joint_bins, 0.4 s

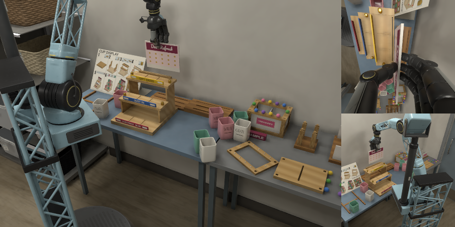R joints -38 25 -19 91 8 59 -11, 707 286 427, 11 2 -99, 87 48 11, 0, tips 0 -12 176, 30 10 178, 0 11 178, -30 10 179. Torso joints 599. Base. Camera -137 -1249 1020, 43 74 -52, 85 -52 -3

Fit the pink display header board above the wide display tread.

113 119 130 140 122 125 145 0 128 128 128 128 128 128 128 128 128 128 128 128 128 128 128 128
